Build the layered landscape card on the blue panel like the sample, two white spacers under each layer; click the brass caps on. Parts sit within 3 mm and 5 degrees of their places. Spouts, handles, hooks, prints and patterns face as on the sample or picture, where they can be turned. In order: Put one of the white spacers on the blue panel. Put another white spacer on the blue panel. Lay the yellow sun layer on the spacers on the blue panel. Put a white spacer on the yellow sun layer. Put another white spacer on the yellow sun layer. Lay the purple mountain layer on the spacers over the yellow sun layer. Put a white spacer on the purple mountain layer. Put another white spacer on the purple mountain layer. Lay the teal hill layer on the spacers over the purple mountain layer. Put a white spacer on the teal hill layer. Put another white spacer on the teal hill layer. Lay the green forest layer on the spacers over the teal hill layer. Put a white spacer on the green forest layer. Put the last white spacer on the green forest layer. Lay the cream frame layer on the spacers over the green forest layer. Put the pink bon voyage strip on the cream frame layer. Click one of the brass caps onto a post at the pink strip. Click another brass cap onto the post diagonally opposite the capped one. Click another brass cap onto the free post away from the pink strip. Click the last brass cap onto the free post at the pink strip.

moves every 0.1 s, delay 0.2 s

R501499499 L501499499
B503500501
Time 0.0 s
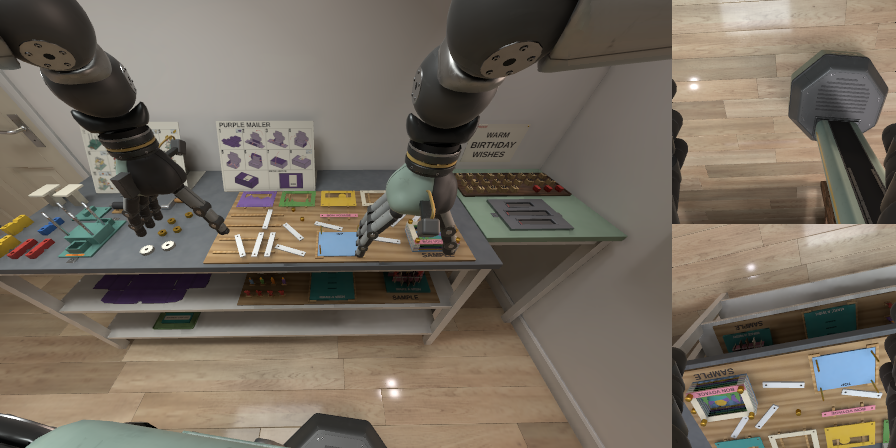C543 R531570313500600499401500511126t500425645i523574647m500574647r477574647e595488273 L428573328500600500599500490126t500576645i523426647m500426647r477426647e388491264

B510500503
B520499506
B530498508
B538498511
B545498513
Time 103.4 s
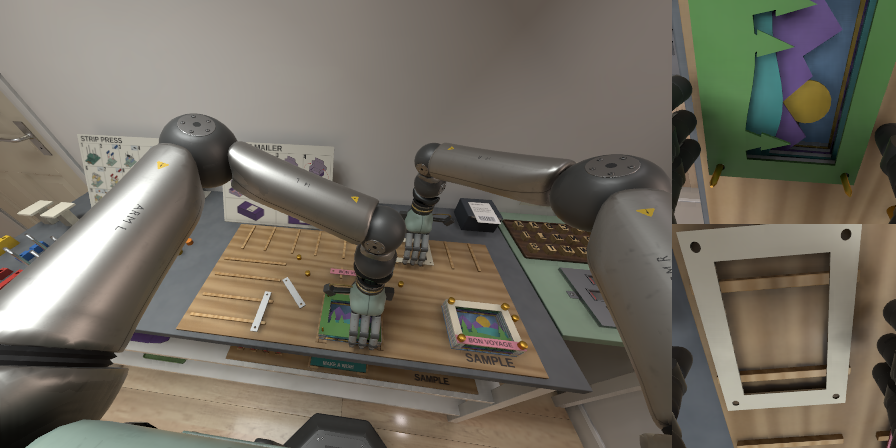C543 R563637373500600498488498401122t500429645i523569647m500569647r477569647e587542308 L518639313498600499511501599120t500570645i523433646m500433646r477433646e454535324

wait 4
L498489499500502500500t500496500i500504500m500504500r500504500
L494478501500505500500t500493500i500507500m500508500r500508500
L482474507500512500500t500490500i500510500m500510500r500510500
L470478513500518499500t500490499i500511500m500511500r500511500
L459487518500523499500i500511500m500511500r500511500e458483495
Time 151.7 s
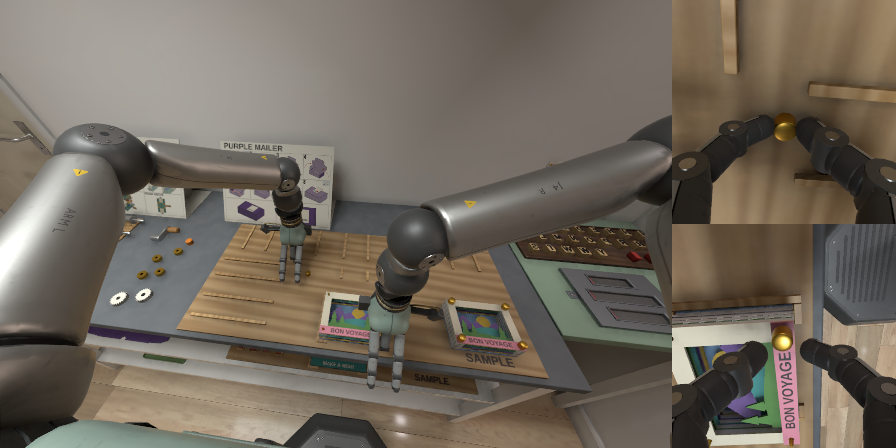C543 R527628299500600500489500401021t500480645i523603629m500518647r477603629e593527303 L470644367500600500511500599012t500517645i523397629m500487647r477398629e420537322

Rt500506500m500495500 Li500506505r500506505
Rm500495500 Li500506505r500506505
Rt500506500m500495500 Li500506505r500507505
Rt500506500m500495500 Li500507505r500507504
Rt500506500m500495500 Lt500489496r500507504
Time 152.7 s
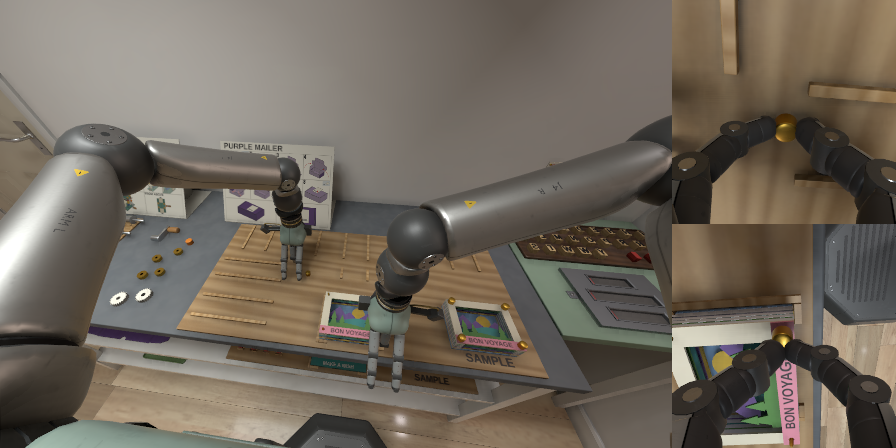C543 R527628299500600500489500401000t500492646i523603629m500507647r477603629e593527303 L470645367500600500511500599011t500516645i523412641m500488646r477416642e420537322

R500500499t500512494i500494505m500482491r500492507
R500500499t500504498i500494505m500493497r500493506
Rt500502499i500494505m500496498r500494505
R500500499t500502499i500493505m500496498r500497502
R500501499i500496503m500496498r500499500
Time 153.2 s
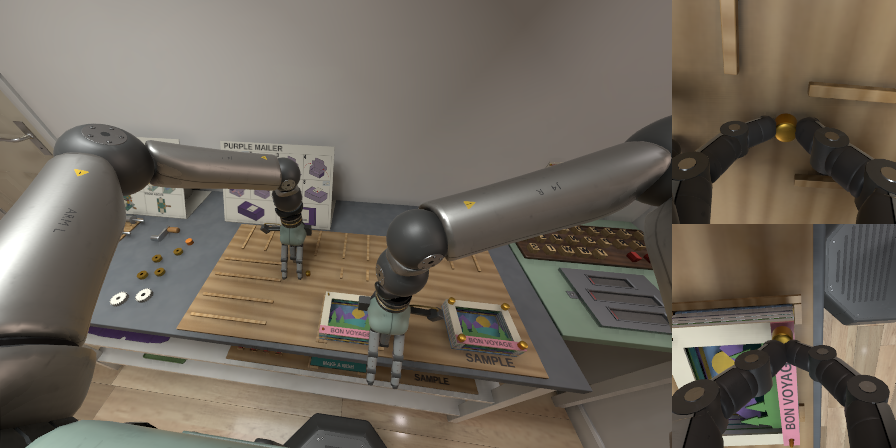C543 R527628299500600500489500401000t500493645i523595636m500506647r477594636e593527303 L470645367500600500511500599011t500516645i523415642m500488646r477422645e420537322

Rt500502498i500499500r500502498
R500503499r500499500
R500506499m500496498r500497502
R500507498t500506497m500490495r500498501e498504502
R500510499t500519490i500499501m500473483r500499501e498504502
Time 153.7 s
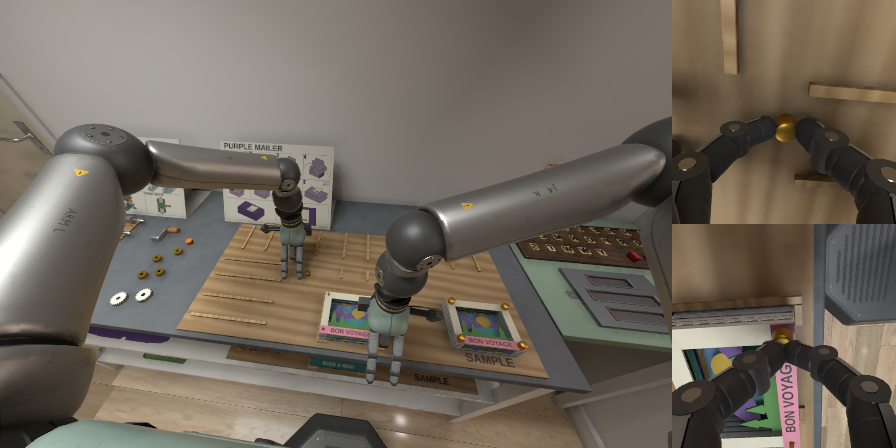C543 R527629300500600500489500401000t500492644i523591638m500507646r477592637e593528303 L470645367500600500511500599011t500516645i523415643m500488646r477422645e420538322

R500510499t500529482i500496503m500460469r500497502
Rt500531480i500493504m500459467r500493504
R501506497i500493504m500461469r500493504 Li500499499
Ri500494503m500462470r500493504
Ri500494503m500462471r500494503 Li500500499
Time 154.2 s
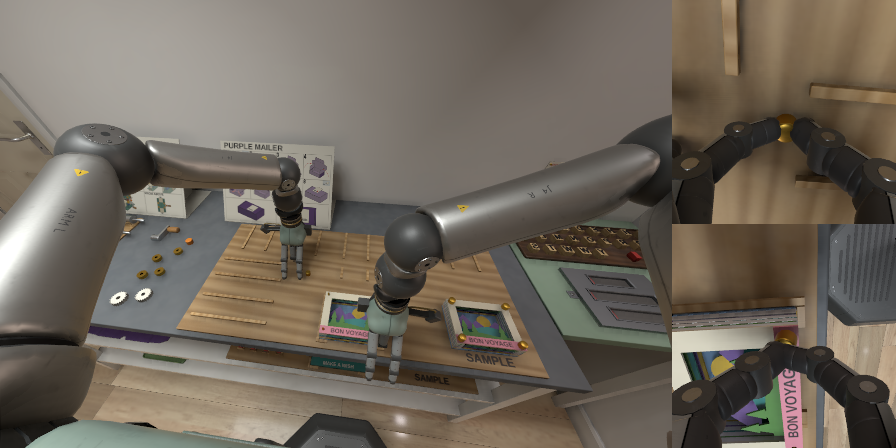C543 R527631300500600500488500401000t500495643i523587641m500502642r477586641e592527303 L470645367500600500511500599004t500513644i523415643m500491644r477422645e421537322

Rt500531480i500494503r500495502 Li500502501
Rr500496502 Li500504502
Rm500463472 Li500505502m500512495
R500505498
R500507498 Li500503501
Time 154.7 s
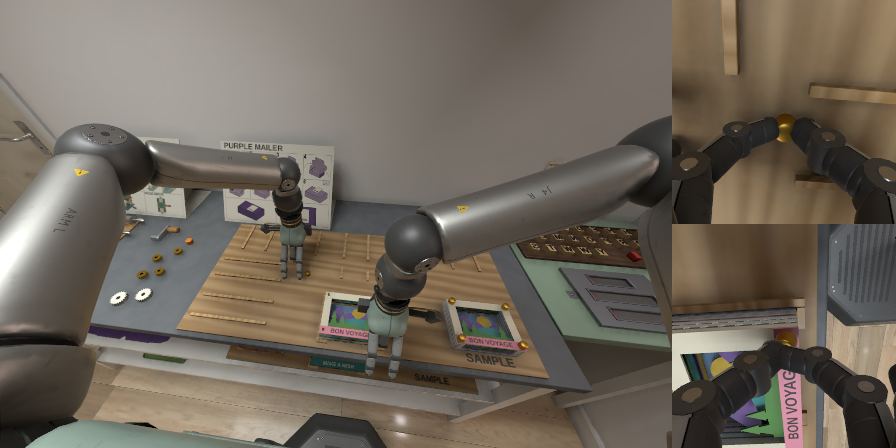C543 R527631300500600500488500401000t500493644i523579645m500499641r477579645e592528304 L470645367500600500511500599005t500513644i523418643m500491645r477422645e421537322

R501508498i500499500
R501509498
hold
hold
hold
R501511497
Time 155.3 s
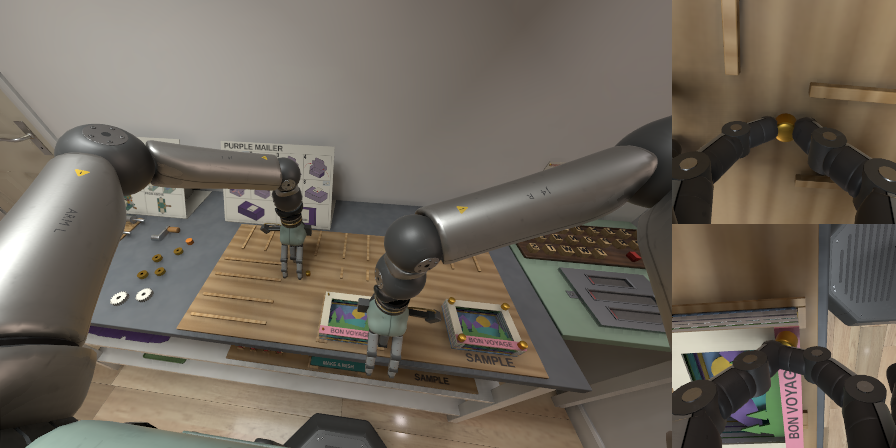C543 R527631300500600501488501401000t500493644i523578645m500500642r477578645e592528304 L470645367500600500511500599008t500514644i523421645m500489645r477422645e421538322

R501512497
R501513497
hold
Rm500466474
Lt500491497i500501501
Rm500466475
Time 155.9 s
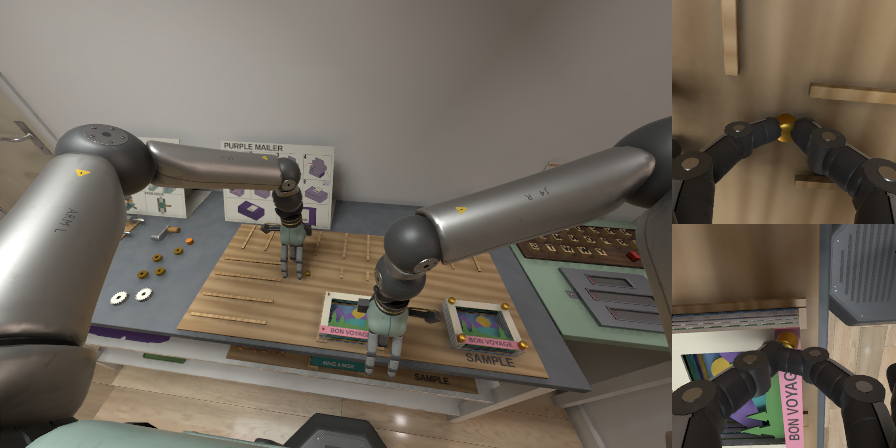C543 R527632301500600501488501401000t500493644i523578645m500499640r477578645e592529304 L470644367500600500511500599005t500513644i523421645m500491645r477422645e421538322

Lt500499500i500477485m500500501r500476484
Rt500531480m500468477 Lt500496499i500480488m500506499r500480488
Lt500494498i500491495m500508497r500491495
R500500501501500500500t500534477m500468475 Lt500493497i500506504m500511495r500506504
Rt500541474m500464473 L500499499t500492497i500506505m500512495r500506504
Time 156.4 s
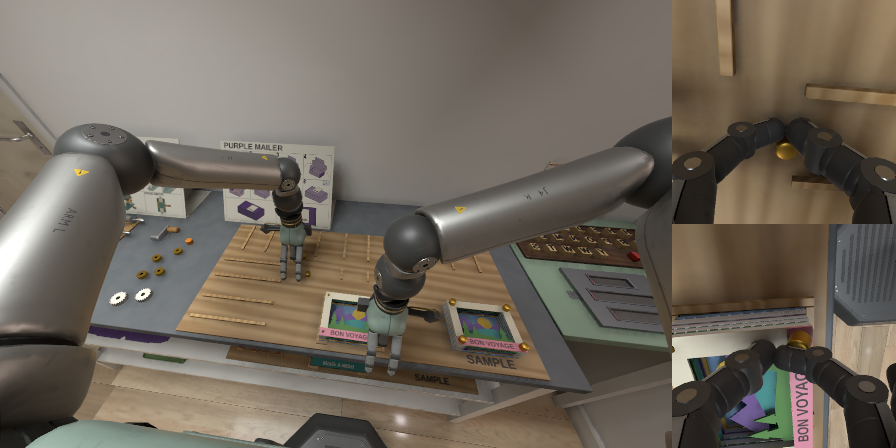C543 R527632301500600501488501401000t500485647i523578645m500500641r477578645e592528304 L470645366500600500511500599000t500511643i523404634m500493645r477404635e421537322

R500501501501500500500t500536476 Li500506504r500506504
Rt500534478m500468475 Lt500494498i500505503r500506504
Rm500467473 Li500504502r500506504
R500498499t500532480i500502499m500470477r500502499 Lt500496498i500501500m500506497r500503502
R500495500t500519489i500510495m500486491r500511494 Lt500503500i500493495m500497500r500494496
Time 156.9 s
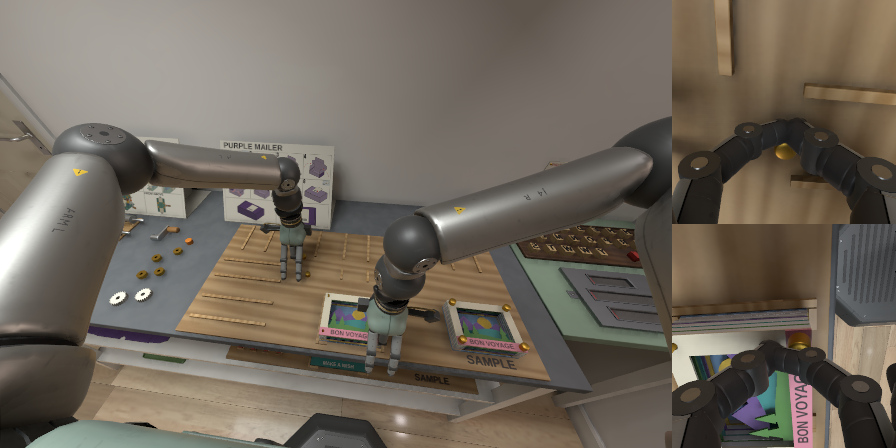C543 R527632301500600502488502401000t500491645i523578645m500497641r477578645e592528304 L470644366500600500511500599000t500508643i523413641m500497643r477413641e420537322

R500491500t500500497i500518490m500509502r500516491 L500498499t500512501i500487491m500485502r500487491
R500486498t500491499i500517489m500519505r500517489 Lt500515501i500486490m500481503
R500486497i500513491m500519505r500514490 Lt500512501i500490492m500485502r500491493
R500491496i500509493m500513504r500510492 Lm500492501r500493494
R500495496t500497500 Lr500494495
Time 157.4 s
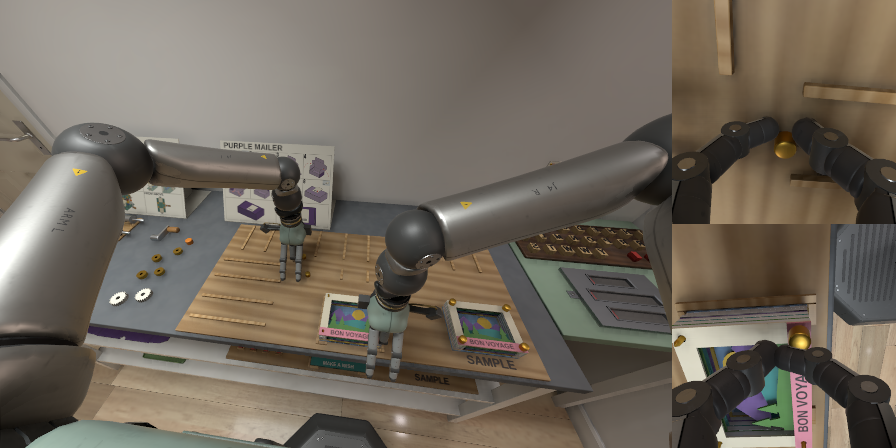C543 R527627301500600502488502401005t500486645i523595635m500508644r477594636e593525302 L470644366500600500511500599019t500519644i523401632m500482646r477404635e420537321

Ri500504497m500501501r500503497 Lt500501500i500498499
Lm500501500
Rt500501500m500499500 Lt500499500m500501500
hold
hold
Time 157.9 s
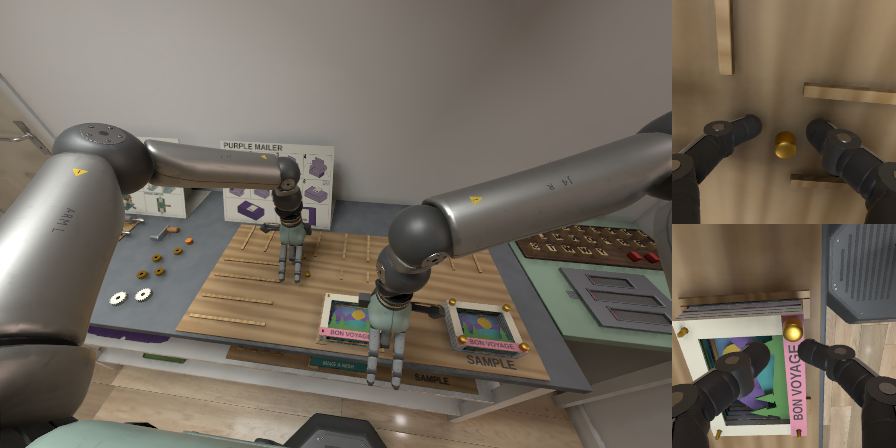C543 R527626300500600502488502401017t500482645i523603629m500516647r477602629e593524302 L470644366500600500511500599027t500523645i523397629m500479646r477397629e420537321

R500502497t500502500m500497500
R501503495t500504500m500495500
R501502496t500504500
R500501498t500504500m500495500
R500501499t500504500m500495500
R500501499t500504500m500495500
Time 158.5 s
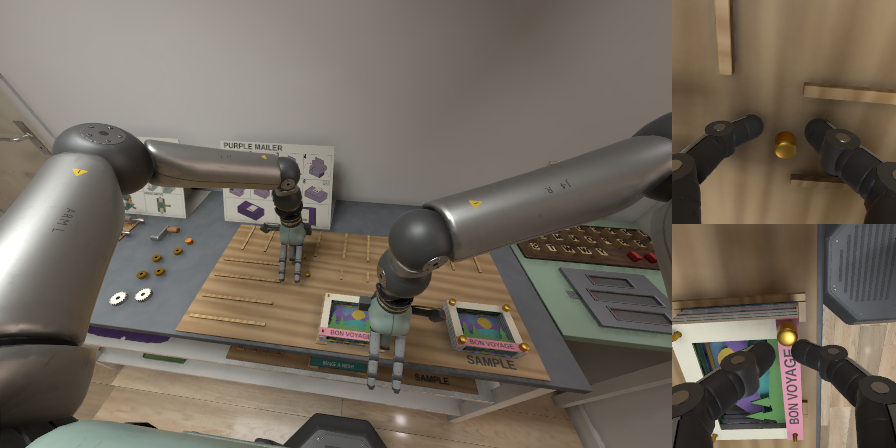C543 R527627299500600502488502401008t500486645i523603629m500511647r477602629e593525302 L470644366500600500511500599027t500523645i523397629m500479646r477397629e420537322

R500501499t500504500m500495500
R500502499t500504500m500496500
R501503499t500504500m500497500
R501503499t500501500m500497499
Rt500504498i500498501m500492496r500498502
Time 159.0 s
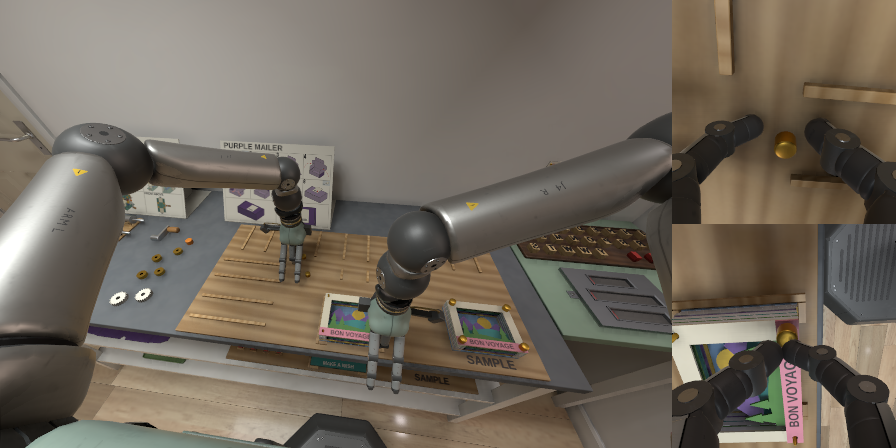C543 R527628299500600502488502401000t500490645i523603629m500506647r477602629e592526302 L470644366500600500511500599027t500523645i523397629m500479646r477397629e420537321

Ri500496503m500493497r500497503
Rt500503499i500495504r500496504
Rt500503499i500494504r500494505
Ri500495504r500494505
R500500497i500495504
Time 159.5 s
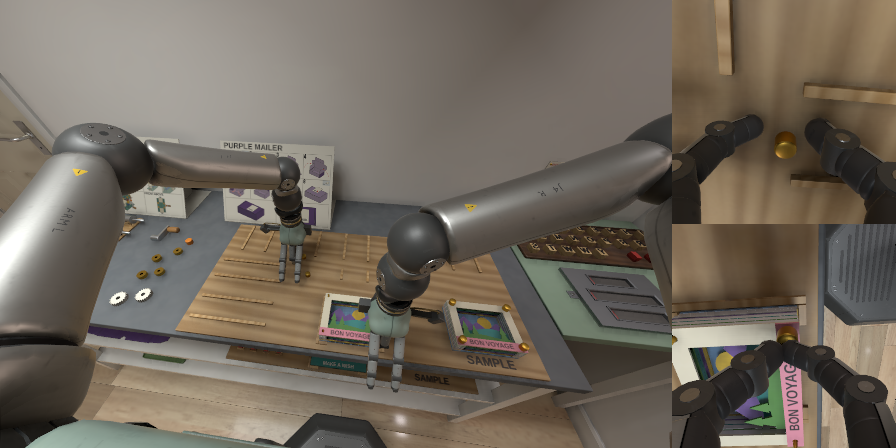C543 R527629299500600502488502401000t500491645i523597633m500505647r477599633e593526303 L470644366500600500511500599027t500523645i523397629m500479646r477397629e420537321

R499501496r500496502
R499501497t500503499i500496503m500495498r500498501
R500501498r500498501
R501502499r500498501
R501503499
